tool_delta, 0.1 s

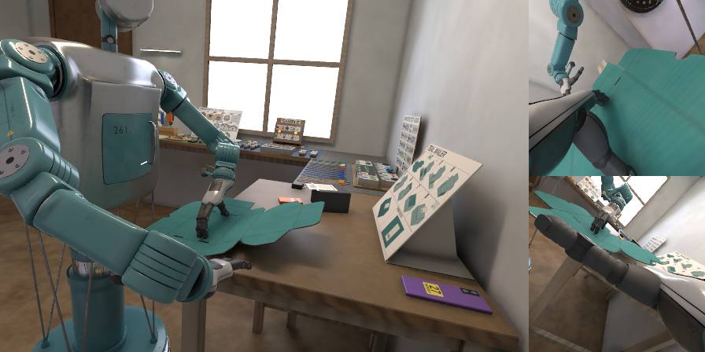R -57 366 469, 11 97 21, 42 -24 88, 96, tips 122 1 32, 27 143 97, 5 153 102. L -109 356 799, 17 98 -6, 27 1 96, 96, tips 14 37 105, 21 -131 107, 3 -131 107. Base. Camera 1152, 2 23 97, 100 -8 0

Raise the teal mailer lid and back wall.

R500503502500500500500t500500500i500500500m500500500 L501501505499501500500t502499501i501502501m500500501 B500500500
